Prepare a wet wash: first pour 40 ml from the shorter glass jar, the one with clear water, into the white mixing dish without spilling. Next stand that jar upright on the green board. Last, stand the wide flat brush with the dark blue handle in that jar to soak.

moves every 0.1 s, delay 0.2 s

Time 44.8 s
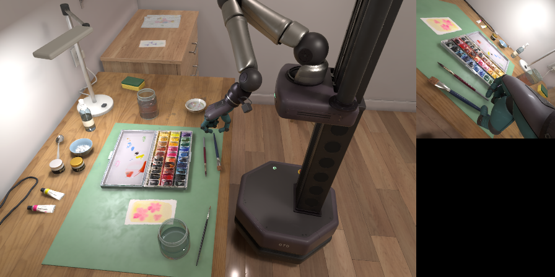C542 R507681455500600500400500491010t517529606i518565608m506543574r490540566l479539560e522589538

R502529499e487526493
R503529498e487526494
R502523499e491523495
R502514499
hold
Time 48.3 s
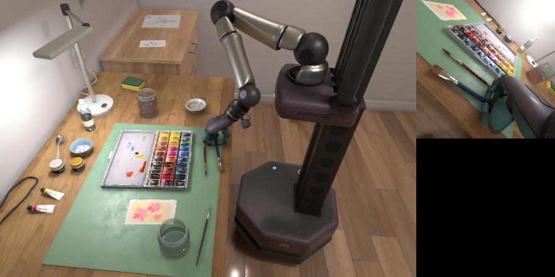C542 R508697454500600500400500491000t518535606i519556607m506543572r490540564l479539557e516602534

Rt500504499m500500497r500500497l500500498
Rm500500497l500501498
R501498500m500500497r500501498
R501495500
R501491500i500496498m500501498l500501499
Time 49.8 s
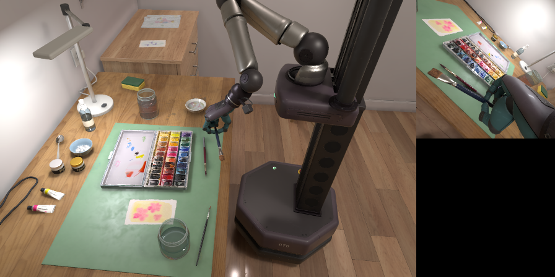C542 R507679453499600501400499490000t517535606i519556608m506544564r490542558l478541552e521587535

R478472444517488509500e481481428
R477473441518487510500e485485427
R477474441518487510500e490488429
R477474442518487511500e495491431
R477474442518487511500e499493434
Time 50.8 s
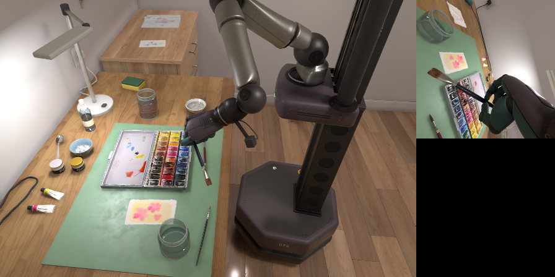C542 R488654411468585541411488455000t517535606i519556608m506544564r490542558l478541552e515574483

R478475443518487511500e512509447
R477475443518487511500
R477475444517487511500
R477476445517487510500
R478476447517487510500
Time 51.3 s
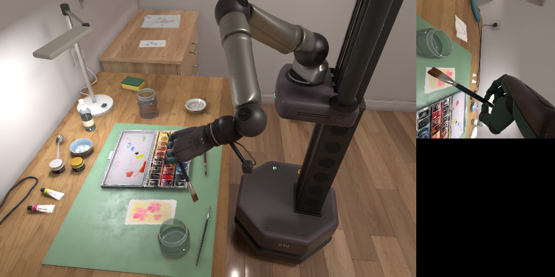C542 R477644387449567554423491437000t517535606i519556608m506544564r490542558l478541552e519577461

R480482452516488509500
R483494460513490508500
R488505472509492506500
R493514484
R497514494
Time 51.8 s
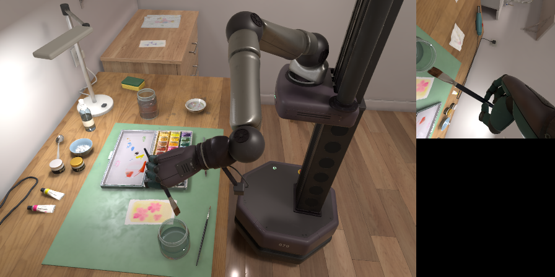C542 R467635365432546557435499424000t517535606i519556608m506544564r490542558l478541552e526583443

R500509499500499501500
R501504501
hold
hold
hold
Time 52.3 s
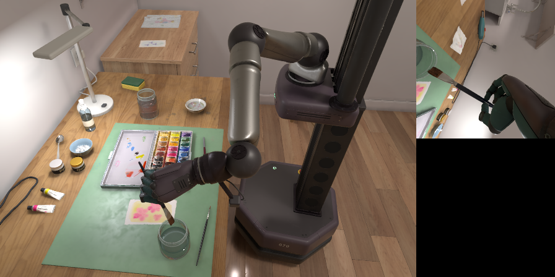C542 R465639361428541556438500421000t517535606i519556608m506544564r490542558l478541552e527587439

R501505500
R502513500
R504524499e498517493
R505531498e498521492
R505535498500500499500
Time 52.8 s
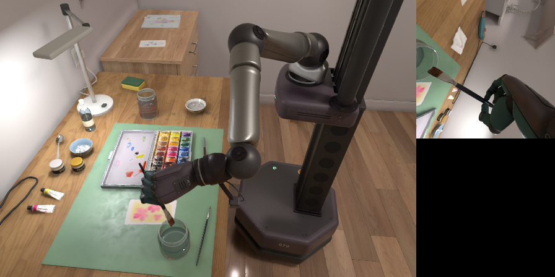C542 R465641361428541556438500421000t517535606i519556608m506544564r490542558l478541552e527588438

R504533499499500498500
R503530500497500497500
R502527501496500496500
R501524501495500495500
R500522502495500494500
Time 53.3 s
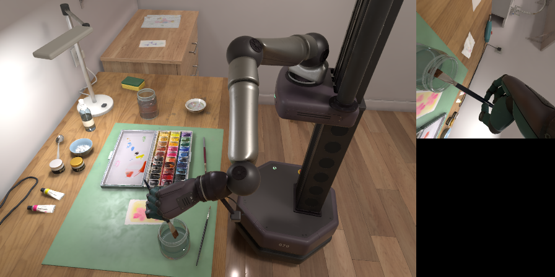C542 R466654360429543556438500421000t517535606i519556608m506544564r490542558l478541552e526595436

R500518502496500494500
R499513502496500495500
R499509502497500496500
R499507502497500496500
R500505502
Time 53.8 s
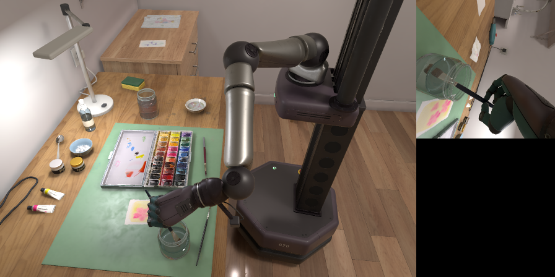C542 R466664360433551553438500421000t517535606i519556608m506544564r490542558l478541552e524599437

hold
hold
hold
Rt501503499i501497499
Rt500501500i500499500
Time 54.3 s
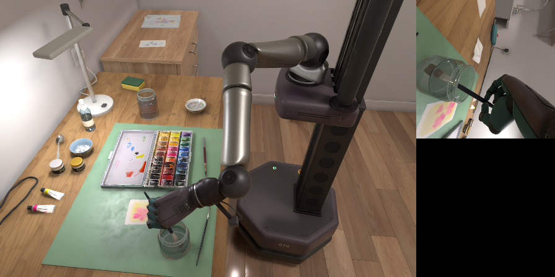C542 R465666361435555552438500421000t517535606i519556608m506544564r490542558l478541552e522600438

Rt500499500i500501500
Rt500497500i500503500
Rt500495499i499505499
Rt500491500i499510499m500499504r500500502l500498502
Rt500495500i499508500m500500506l501498503
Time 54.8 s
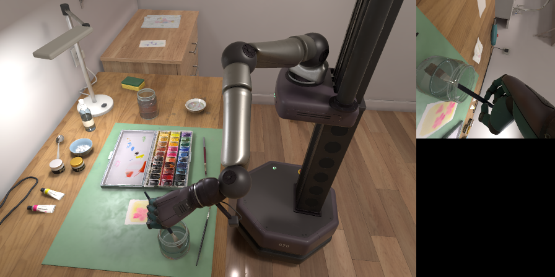C542 R465666361435555552438500421002t517534607i519557608m506544564r490542558l478541552e522600438

Rm500500506r500499506l501498503
Rm500500505l501499503
Rm500500504r500499505
Rr500500502l500500502
Rr500500502
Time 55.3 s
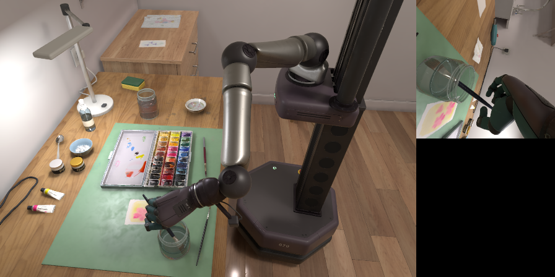C542 R465666360435555552438500421013t517527606i518567608m506544571r490540563l479538556e522600438

Rl500500501
Rl500501501
hold
R503497499t498489502i498512500
R507494496t498488502
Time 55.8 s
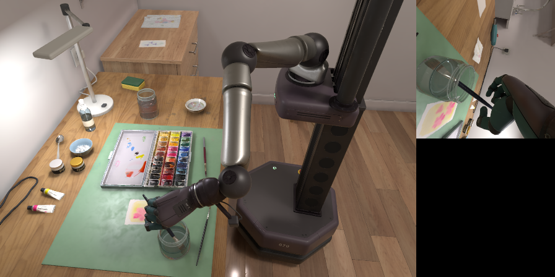C542 R465666361435555552438500421013t517527606i518567608m506544574r490540566l478539559e522600438

R512488492t498491500
R516484490
R518479488t500499499
R519474487
R519466487
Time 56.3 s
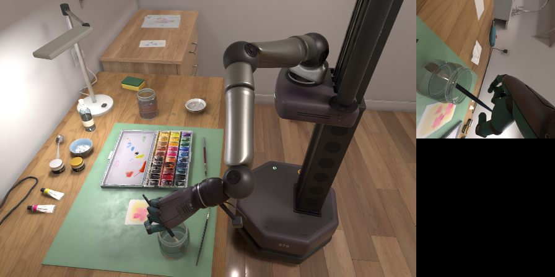C542 R468664358435555552438500421031t515516607i516579608m506544574r490540566l478539559e524599437

R519458487e511486493
R519452487e512484494
R518450488e512484494
R516456489
R513466492
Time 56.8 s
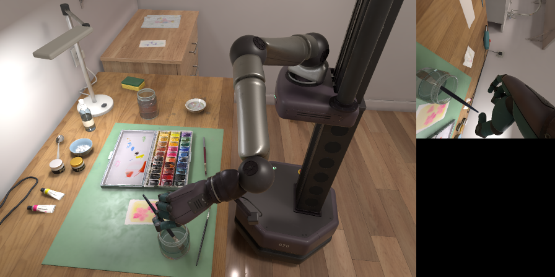C542 R475650353435555552438500421031t516515607i516579608m506544574r490540566l478539559e528593434

R508478495
R505489498
R502495500
hold
hold
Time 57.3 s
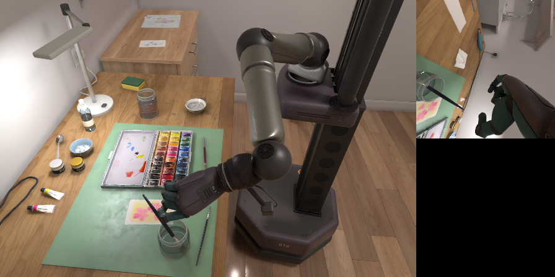C542 R480637349435555552438500421031t516515607i516579608m506544574r490540566l478539559e532588432

hold
hold
hold
hold
hold
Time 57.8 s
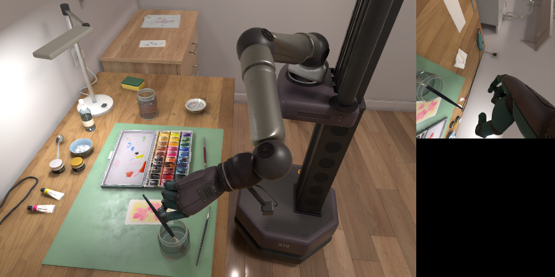C542 R480636349435555552438500421031t516515607i516579608m506544574r490540566l478539559e532588432

hold
hold
hold
hold
hold
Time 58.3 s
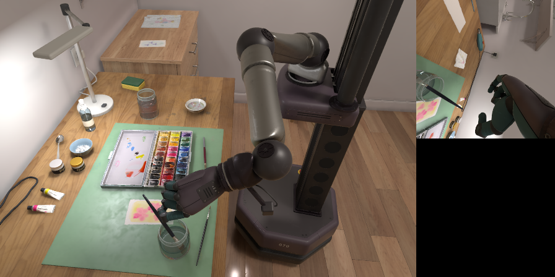C542 R480636349435555552438500421031t516515607i516579608m506544574r490540566l478539559e532588432

hold
hold
hold
hold
hold
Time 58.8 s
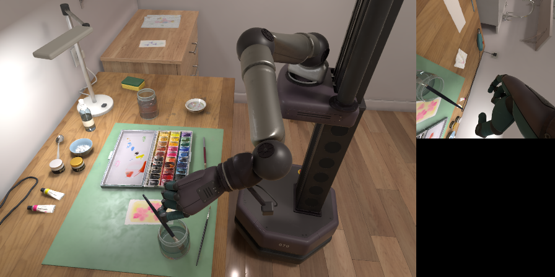C542 R480636349435555552438500421031t516515607i516579608m506544574r490540566l478539559e532588432

done
